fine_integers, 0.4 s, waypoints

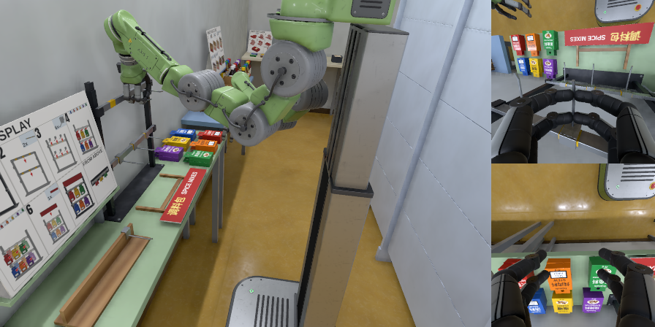R 329 -460 120, 17 0 -99, 0 100 0, 79, tips 18 -48 147, 18 47 147, -18 47 147, -18 -47 147. L 578 -102 365, 3 -36 -93, 1 93 -36, 0, tips 18 8 130, 18 -7 130, -18 -7 130, -18 8 131. Base. Camera 97 903 698, 10 -88 -47, -99 -14 6
32934,-45989,12006,-60,29718,12,7857,1842,-4753,14652,1842,4704,14675,-1842,4705,14674,-1842,-4744,14651,57783,-10183,36486,25,30557,-5665,0,1839,793,13001,1842,-687,13026,-1842,-682,13033,-1842,773,13057,0,0,0

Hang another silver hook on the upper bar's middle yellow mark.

32959,-45998,11993,-61,29712,2,7879,1842,-4762,14613,1842,4772,14619,-1842,4772,14619,-1842,-4701,14620,57806,-10206,36457,43,30570,-5665,718,1839,1354,12990,1842,-1247,13008,-1842,-1252,13018,-1842,1297,13043,-13,-20,-1
